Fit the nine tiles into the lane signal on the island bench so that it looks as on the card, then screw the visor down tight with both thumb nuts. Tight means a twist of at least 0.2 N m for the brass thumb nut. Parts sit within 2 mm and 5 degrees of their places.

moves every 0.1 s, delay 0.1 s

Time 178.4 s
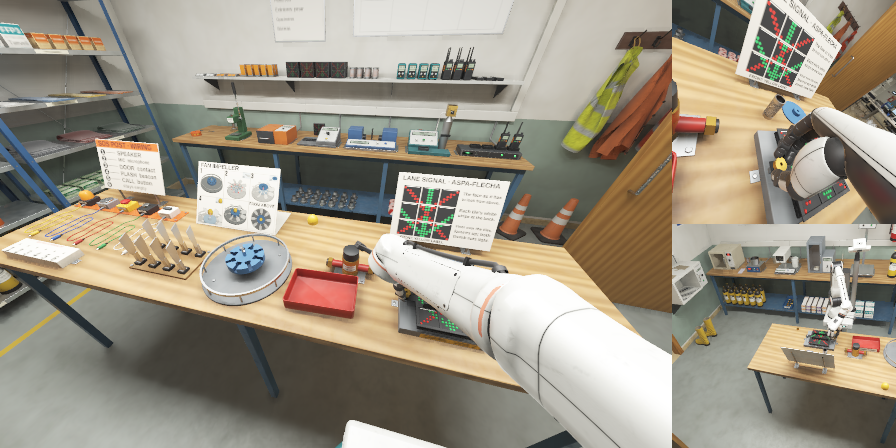C536 R555644358504600503583495555017t521548676i534586678m509586676r486557587l470557578e545535243

R500499502499553499500m500495498r500501496l500501497
R501499502499555500500t502516496i499492498m500494498r499501496l500501497
R501500501499556500500r499501497l500501497
R501500501499555500500r499502498
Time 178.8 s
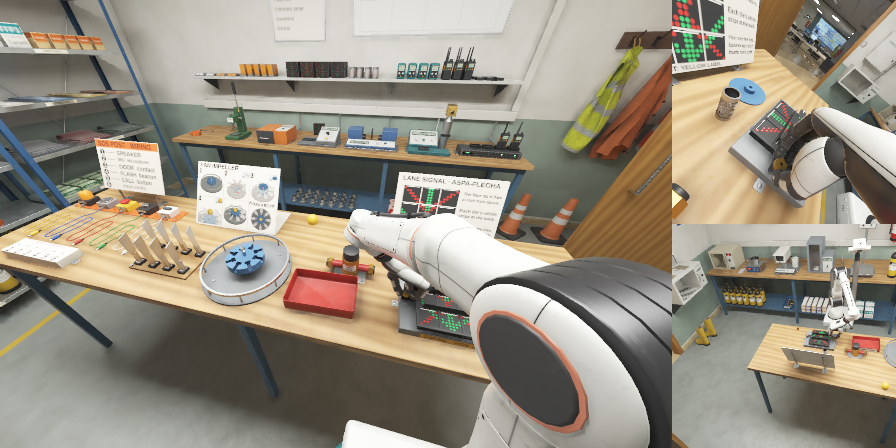C536 R555644358505600500598495479016t520548676i534585678m509586677r486558582l470558574e539538269

R502500501499556501500
R502500500499557501500t503515495m499493497r500502499l500501499
R502500499499557501500
R502500499500556501500
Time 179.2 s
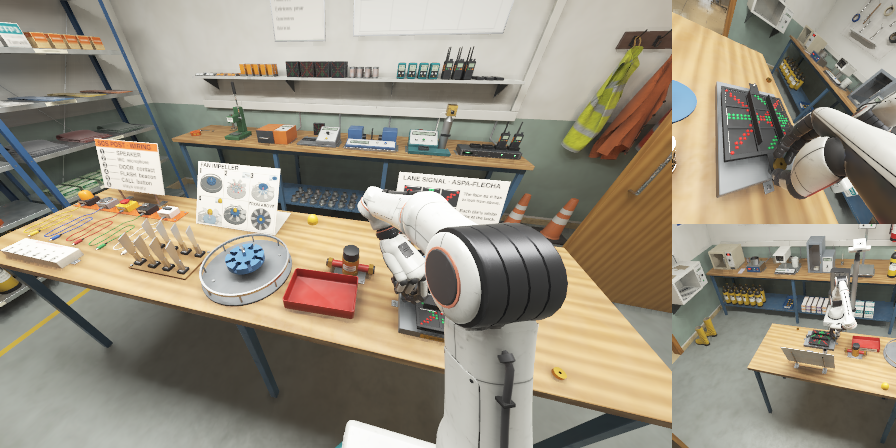C536 R555644358504600496550495413015t520549676i534585678m509586677r486560580l469559572e540547290

R502500499500555501500
R502500498500555502500
R501500498501552502500
R501499497501548501500t502514496m500495498
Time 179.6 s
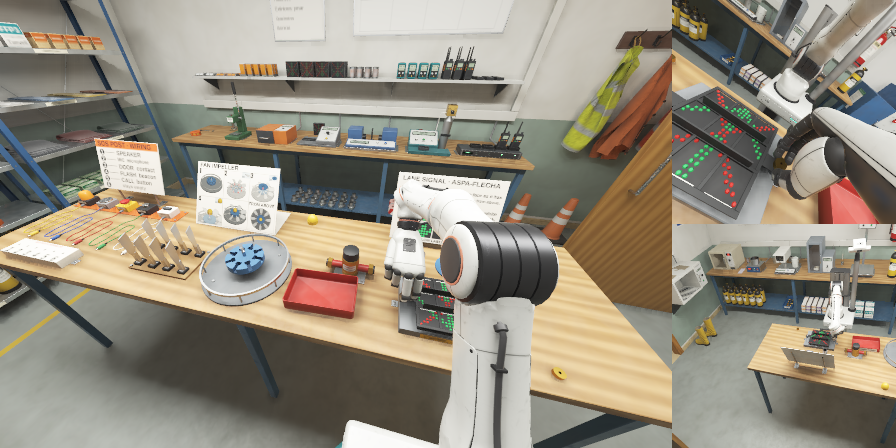C536 R556644358500600494468495405015t521548676i534585678m508585677r486560580l469560572e550551297

R500498498501533502500t501506498i499496499m500498499
R500498498501514502500t500501500i500501500m500501500
R499497499501489502500t500499500i500502500
R499497499501467501500t500499500i500502500m500502500
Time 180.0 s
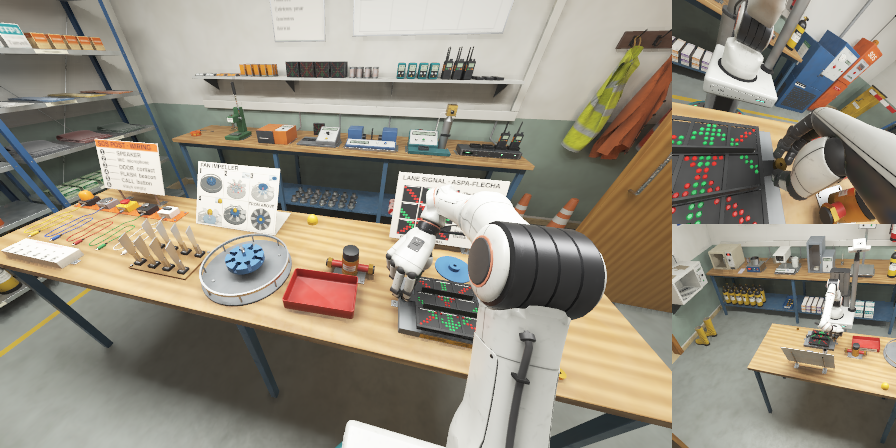C536 R556644358497600495427495431017t521547676i534585678m508585677r486560580l469560572e555549293

R498498500501454501500t500499499i500503500m500503500
R498499500500448500500t500498499i500504500m500504500
R498500500499445499500t500491500i500510500m500510501r500499502l501498505
R498500499499444499500m500508501r500497509l500498504
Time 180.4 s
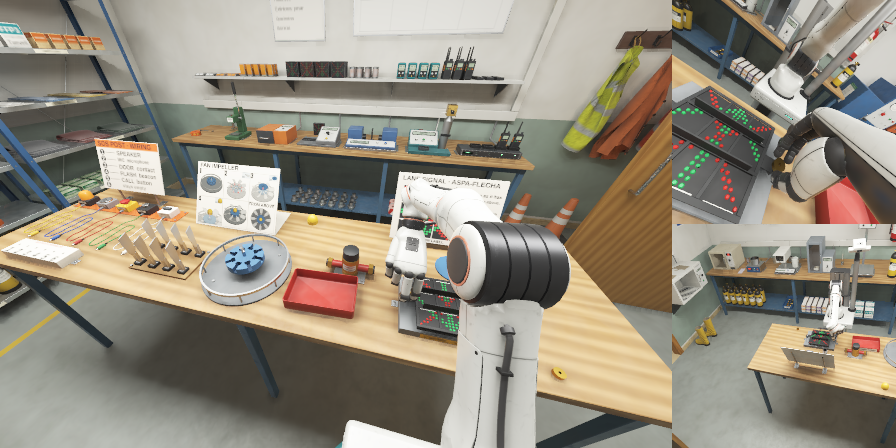C536 R556643358498600496481496402023t521545676i534589678m508589677r486560580l469560572e549550296

R499500499499443499500i499506500r500499507l501497508
R499499498500444499500r500499504l500499505
R499499498500444499500r500500503l500501504
R500498498500443499500l500500502
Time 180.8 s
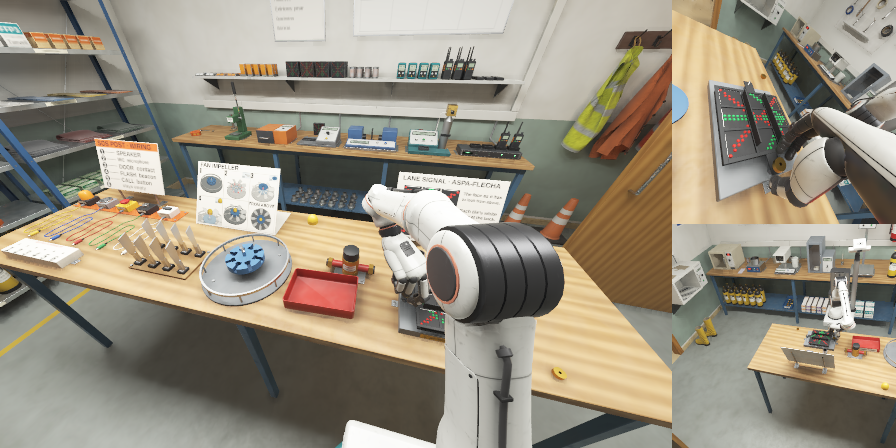C536 R555644358502600496561496421040t521536676i534597678m508597678r486558588l469557580e540545288

R500498498500443499500r500500503l501500502
R500498497500443499500r500500503
R500499497500446500500r500500503l501500502
R500500497501450500500l500499501
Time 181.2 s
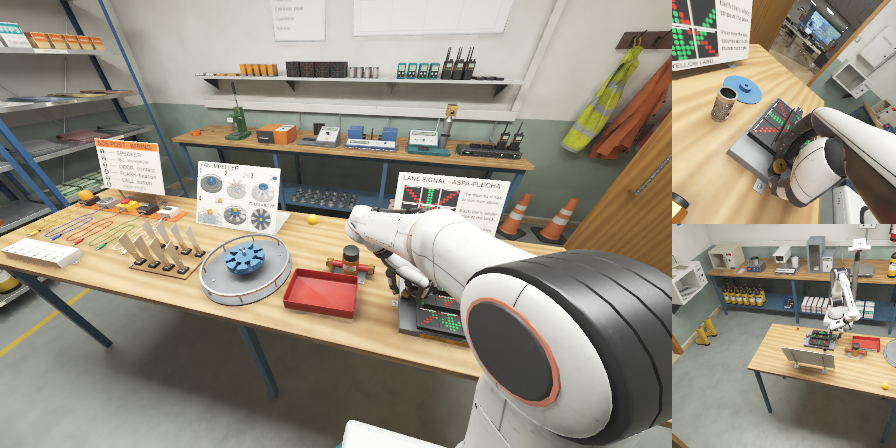C536 R555644358505600499600495495040t521536676i533597678m508597678r486558591l469557582e540537265

R500501498501452501500t501505500i500494500m501495500r500499502l501498502
R500501497501454501500t501511500i500489500m501489500
R501500498502465500500t500511500i500488500m500488500
R501499498502482500500t500509500i500494500m500495500
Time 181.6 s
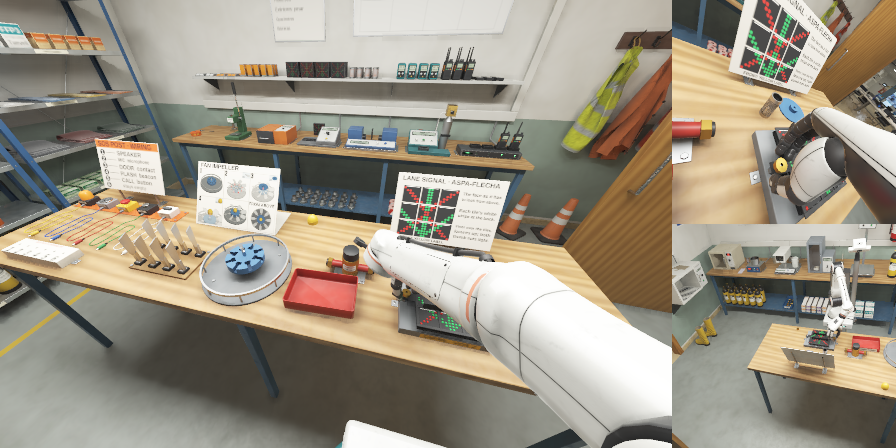C536 R555644358504600501578496563030t521540676i534592678m509592678r486557594l470555585e545535242

Rt500503500i500495500
Rt500503499i500497499m500497499r500500499l500501499
Rt501509497i499494498m499493497r500500496l500501497
R500499500500508500500t501510497l501500496
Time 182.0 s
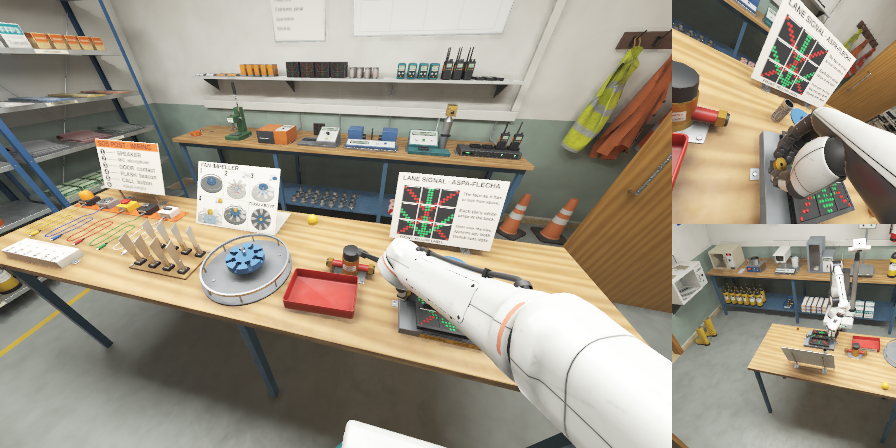C536 R555644358504600503567495574019t522546677i534585679m509587678r486557594l470555585e546535236

R500499500500525500500t501511497i499493498m500492497r500500496l501501496
R500499501500540500500t501511497r500500496l501501496
R500499501500548500500t501513496i498492498m500492498r500500496l501501496
R500499501500550499500t501516495i498492497m499492497r500501496l500501497
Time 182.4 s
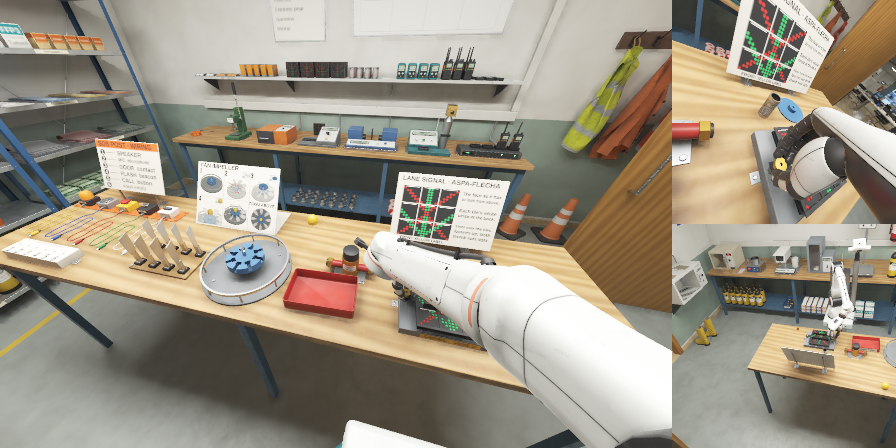C536 R555644358504600503588495547016t522547676i534584678m509585678r486557588l470557579e545535246

R500499502499553499500r499501496l500501497
R500499502499555500500r499501496l500501497
R501500501499556500500r499501496l500501497
R501499501499555501500
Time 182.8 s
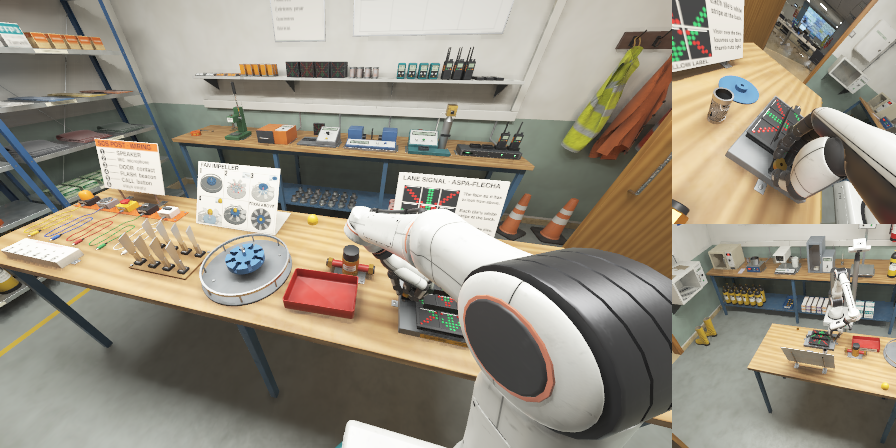C536 R555644358505600500595495469015t521548676i534584678m508584678r486557583l470558575e539539272

R501499501499556501500r500502498l500501498
R501500500499556501500
R501500500500556501500
R502499499500556501500i498491497r499502499
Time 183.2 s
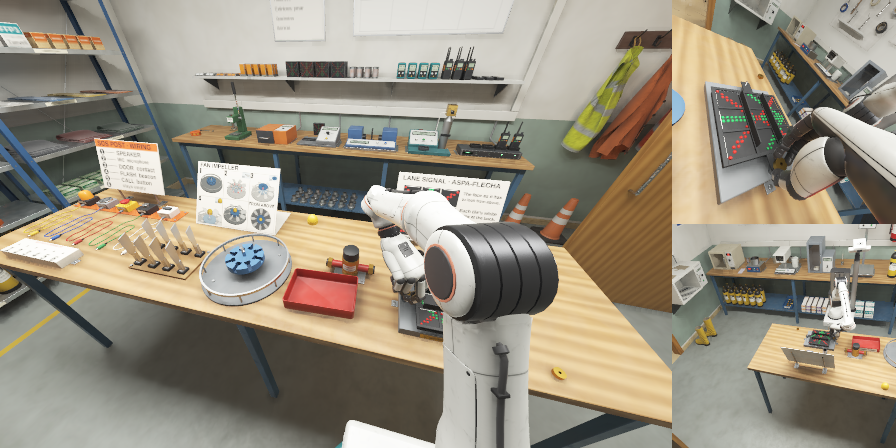C536 R555644358503600495540494409015t521548676i534585678m508584678r486559580l469559573e541548293

R501499499500555501500
R501499499501552501500
R501499498501549502500
R501499498501542502500t500510497i499494498m500495498
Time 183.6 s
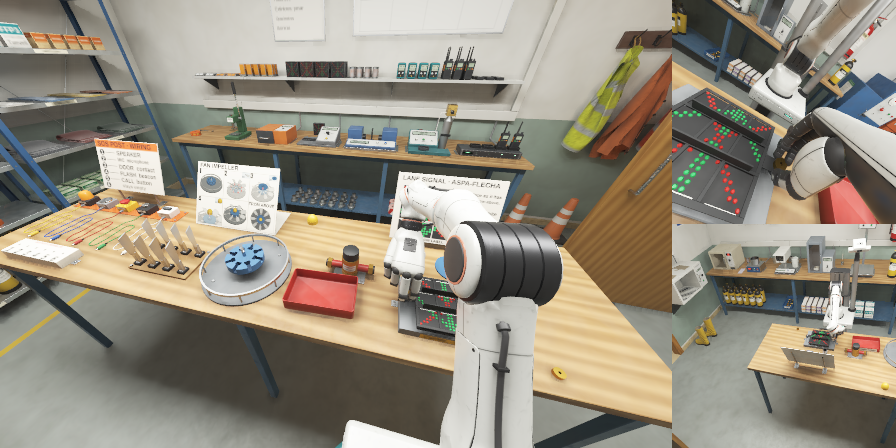C536 R556645358500600494459495409015t522548676i534585678m508584677r485561580l469559572e551551297

R500498498502522501500t500503500i500499500m500499500
R499497498502500501500t500499500i500501500m500501500
R499497499501476501500t500499500i500502500m500502500
R499498500501458501500t500499499i500503500m500503500
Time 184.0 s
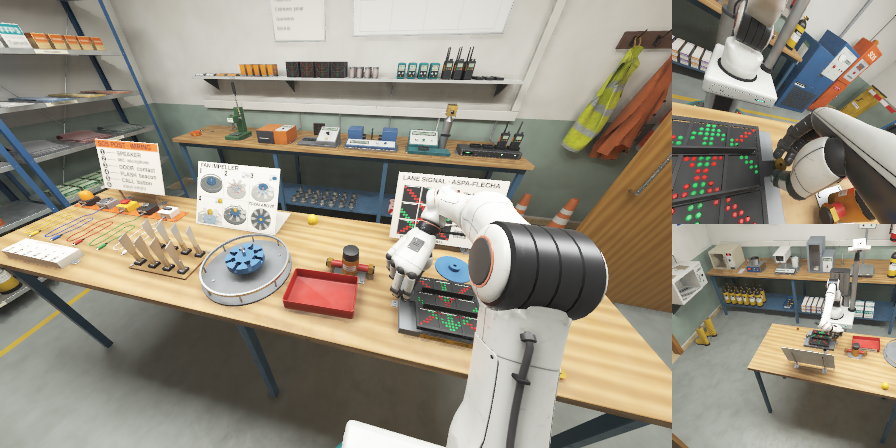C536 R556644358497600496429495430018t522546677i534585678m508584678r485561580l469559572e555549293

R498499500500450500500t500499499i500503500m500503500
R499500499500446499500t500494500i500508500m500508500r500499502l500499502
R499500499499444499500t499490500i499509500m500510500r500499505l500499505
R499499499499443499500t499493500m501508500r500498505l500498504
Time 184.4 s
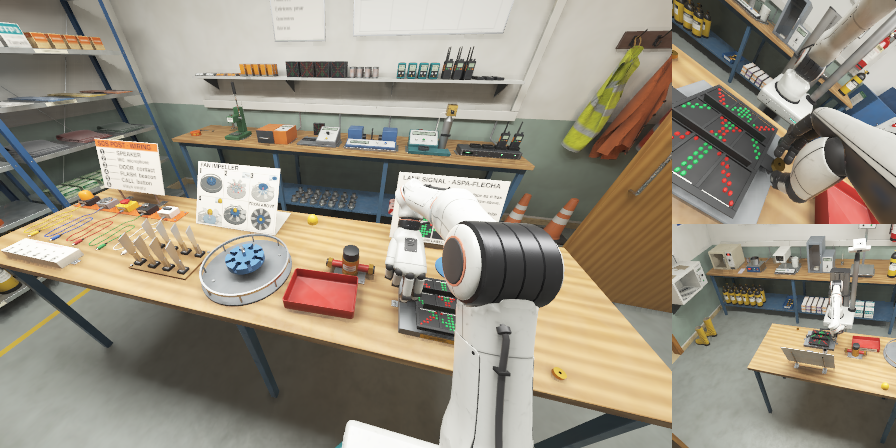C536 R555644358499600496490496401025t522543676i534590678m508589678r485560580l469559573e548550296

R499499499499443499500t500497500r500498509l501498507
R500499499500443499500
R500498499500443498500r500499507l501501504
R500497498500443498500r500500503l501500502
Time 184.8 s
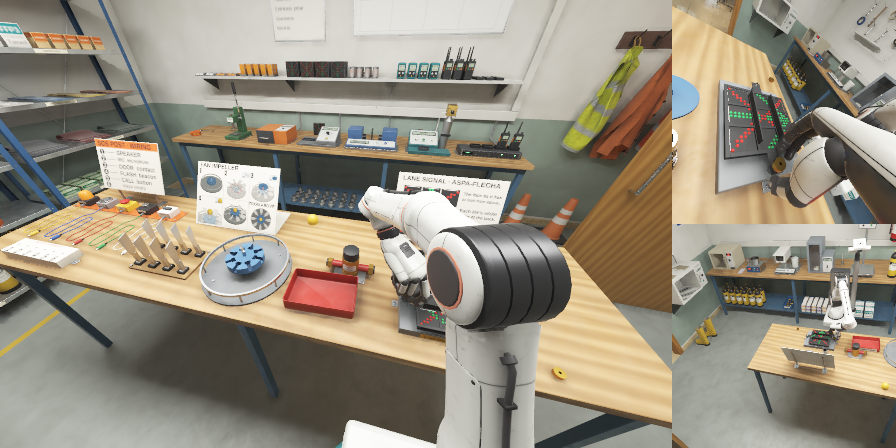C536 R555644358502600496569496428039t521536676i534597678m509597678r486558590l469556581e539544286

R500498498500442499500r500500502l501500502
R501498497500444500500r500500501
R501499497500448500500l500499501
R500500498501450500500t500502500i500497500m500498500l500499502
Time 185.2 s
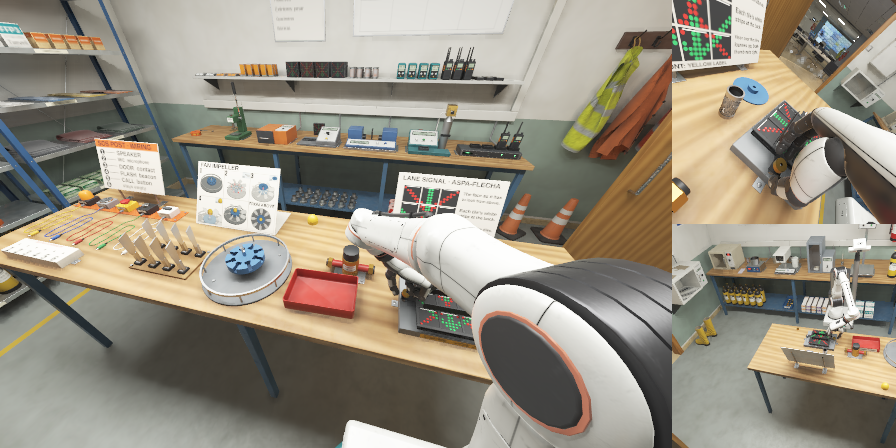C536 R555644358504600499600496504039t521536676i533597678m509597678r486557593l470557583e541536262

R500500498501453500500t500507500i500491500m500492500
R501499497502457500500t500511500i500488500m500488500
R501499498502472500500t500510500i500493500m500489500l501500500
R501499499502489499500t500504500i500494500m500495500
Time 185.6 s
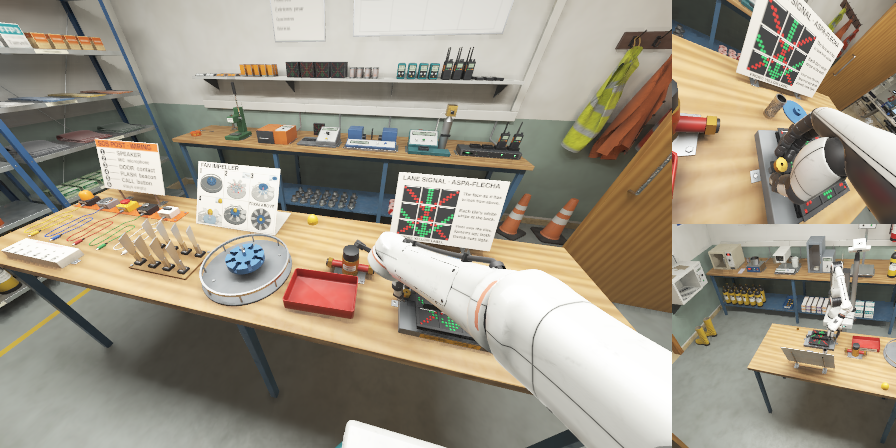C536 R555645358503600502574496568025t522542676i534589678m509590678r486557594l469556585e546535240

R500499500t500498500i500498499m500499499
Rt500504498i499496498m500497498r500500499l500500499
R500500500500502500500t501511497i499495498m500494497r500500496l501500496
R500499500500516500500t501513496i499493498m499493497
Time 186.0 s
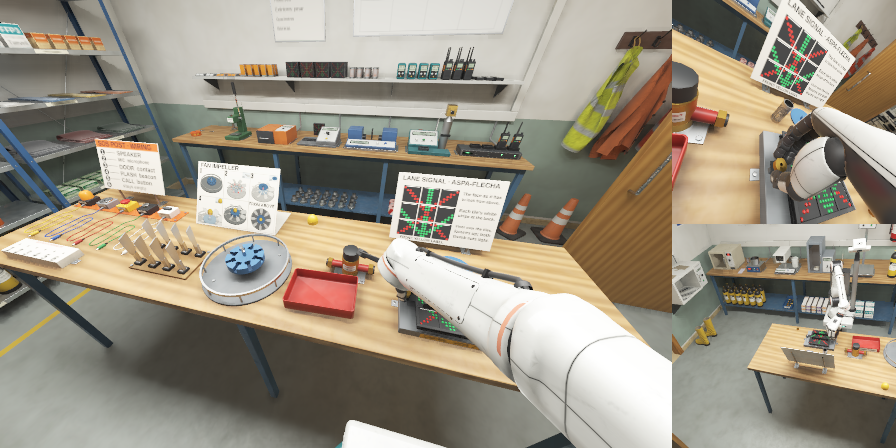C536 R555644358504600504567495574019t521545676i534585678m509586678r486557593l470556584e546535236

R500499500500534500500t501510497r500500496l501501496
R499499501500544500500t501512497i499493498m500493497r500500496l501501496
R499499502500549499500t502513496i498492497r500501496
R500499502499553499500r500501496l500501497
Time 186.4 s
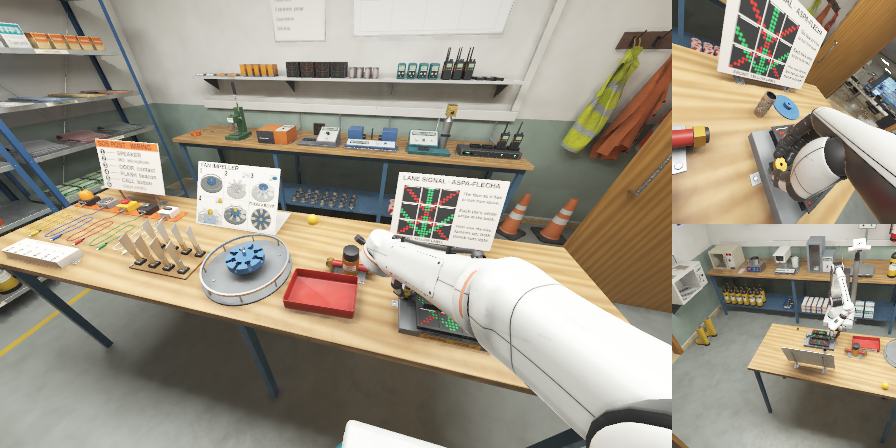C536 R555644358504600503592495540016t521547676i534584678m508585677r486557588l470557579e544535249

R500499502499555500500i498493498r500501496l500501497
R500499501499555500500r500501496l500501497
R501499501499556500500
R501500501499557501500i498492497m499493497r500501497l500501497
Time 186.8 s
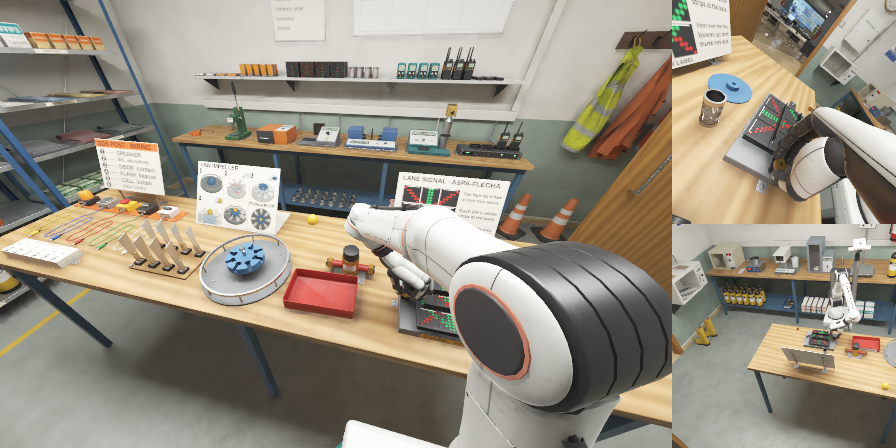C536 R555644358505600499592495460016t521548675i534585678m509585677r486558583l469558575e538540275

R501500501499556501500
R501500500499556501500r499502498l500501498
R501500500500557501500
R501499499500555501500
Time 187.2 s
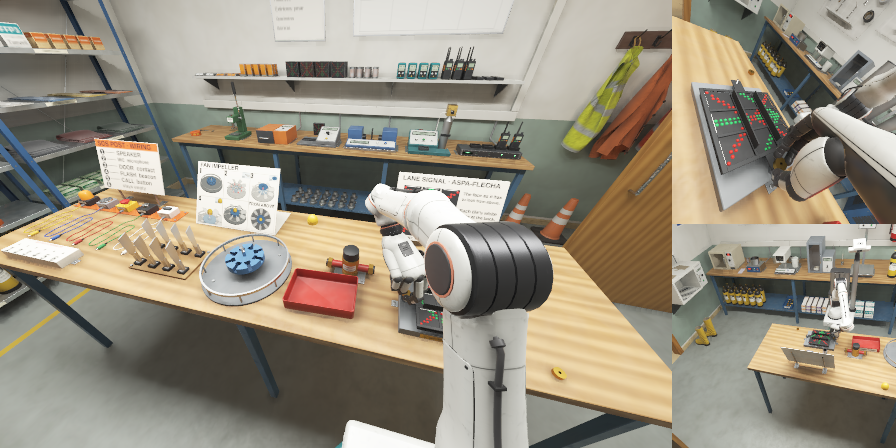C536 R555645358503600495530494405015t522548675i534585678m508584677r486559580l469559572e542549294

R501499499500553501500
R501499498501552501500
R501499498502548501500t500511497m500495498r500501499
R501498498502532501500t500505499i499496499m500498499r500501500
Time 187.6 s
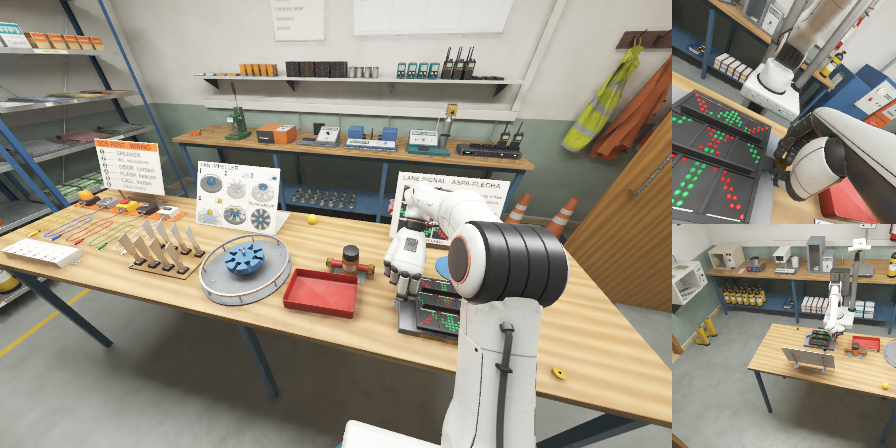C536 R555645358499600494450494414015t523548675i534585678m508584677r486560580l469559572e552551297

Rt500501500i500501500m500501500r500499500
R499497499501488502500t501500500i500502500m500501500r500499500
R499497500501466501500t501499500i500502500m500502500
R499498500501453500500t500499499i500502500m500502500
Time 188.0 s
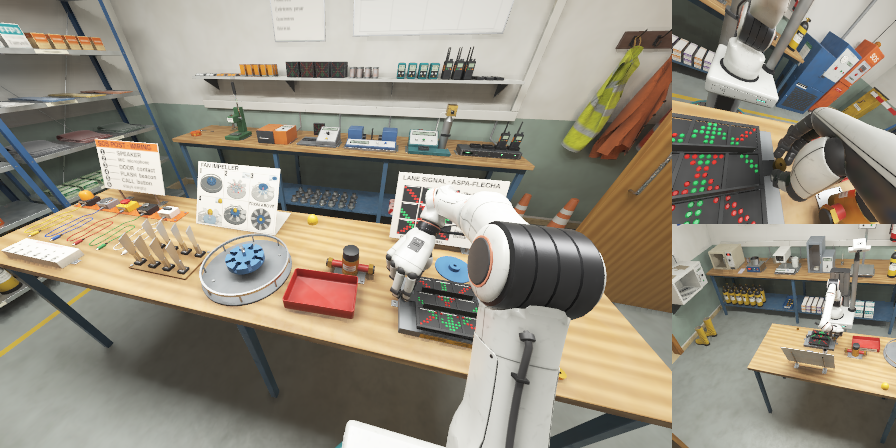C536 R555644358496600495433494426019t523546676i534586678m508585677r486560580l469559572e555549294

R498499499500447500500t499497499i500503500m500504500
R499500499499445499500t499490500i500510500m500510500r500497504l501498505
R499500499499444498500t499492501i500510500m500509501r500498509l500498504
R499500499499443498500t499495501i500506500m501507501r500499507l501497508
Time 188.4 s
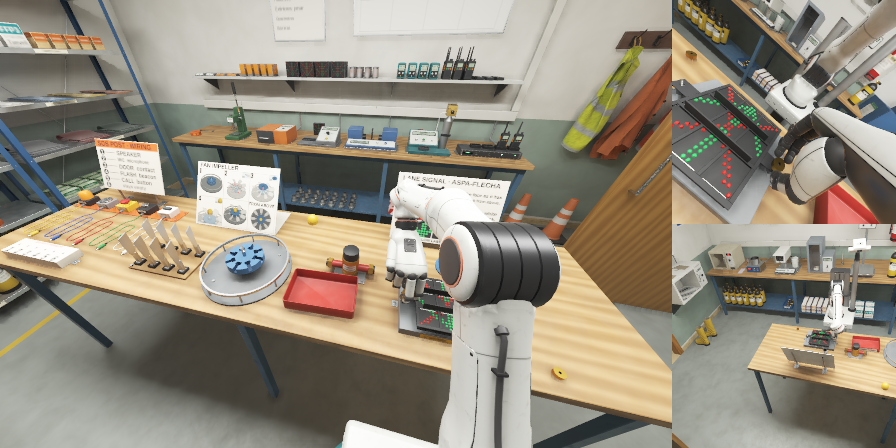C536 R555644358499600496502496400028t522541675i534592678m508590677r486559581l469559573e546550296

R500498499499443499500r500500504l501499504
R500498498499443499500i500499500r500500503
R500498498500443499500r500500503l500500502
R500498498501443499500r500500503
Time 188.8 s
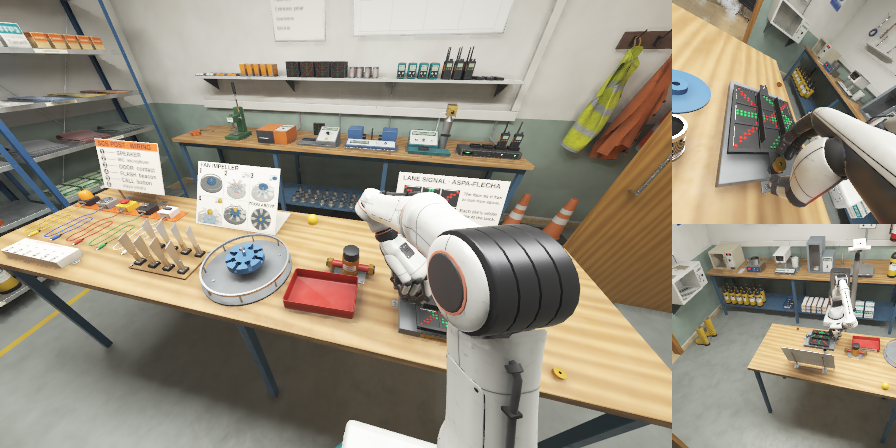C536 R555644358503600496576495436040t522536676i534598678m509597678r486557588l470556580e539543283

R501498498501444499500r500500503l500500502
R500498497501446499500r500500503l501500502
R500499497501449499500l501500502
R501500498501451500500t500505500i500495500m500494500l501499502
